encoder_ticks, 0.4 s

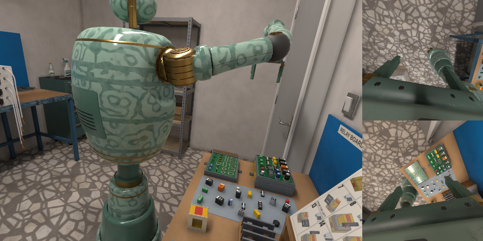R joints 112 45 -92 67 -132 136 152, 527 -355 483, 0 1 -100, 1 -100 -1, 110. L joints 106 80 -82 107 155 -141 84, 365 436 439, 0 -1 -100, 0 -100 1, 110. Torso joints 464. Base. Camera -448 -634 554, 74 59 -32, 64 -77 7
3325,2556,1006,2813,544,3593,3781,110,3258,2957,1111,3267,3806,440,3006,110,464,0,0,2048

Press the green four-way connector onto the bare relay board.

3291,2572,1021,2844,635,3498,3764,110,3258,2957,1111,3268,3805,442,3005,110,464,0,0,2048
